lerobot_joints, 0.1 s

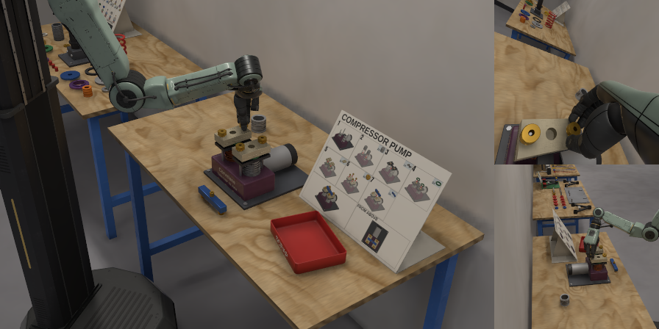R joints -19 16 90 38 -101 -78, 485 275 193, 0 0 -100, -29 96 0, 22, tips 17 35 149, 31 76 150, 8 76 150, -14 51 67. Torso joints 829. Base. Camera 1029 -1315 1103, -27 80 -54, 95 31 -1
{"j1.pos": -19.5, "j2.pos": 16.0, "j3.pos": 90.2, "j4.pos": 38.0, "j5.pos": -101.2, "j6.pos": -78.1, "grip.pos": 19, "thumb_x.pos": 17.4, "thumb_y.pos": 34.6, "thumb_z.pos": 148.9, "index_x.pos": 31.0, "index_y.pos": 76.2, "index_z.pos": 150.3, "middle_x.pos": 8.3, "middle_y.pos": 75.9, "middle_z.pos": 150.0, "ring_x.pos": -13.7, "ring_y.pos": 51.3, "ring_z.pos": 67.3, "t1.pos": 828.9, "forward.pos": 0.0, "left.pos": 0.0, "turn_left.pos": 0.0}

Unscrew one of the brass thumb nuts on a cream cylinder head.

{"j1.pos": -19.9, "j2.pos": 9.4, "j3.pos": 99.3, "j4.pos": 33.2, "j5.pos": -90.7, "j6.pos": -59.2, "grip.pos": 24, "thumb_x.pos": 18.4, "thumb_y.pos": 30.6, "thumb_z.pos": 147.9, "index_x.pos": 31.0, "index_y.pos": 81.2, "index_z.pos": 150.3, "middle_x.pos": 8.3, "middle_y.pos": 80.9, "middle_z.pos": 149.0, "ring_x.pos": -13.7, "ring_y.pos": 51.3, "ring_z.pos": 68.3, "t1.pos": 828.9, "forward.pos": 0.3, "left.pos": 0.0, "turn_left.pos": 0.0}
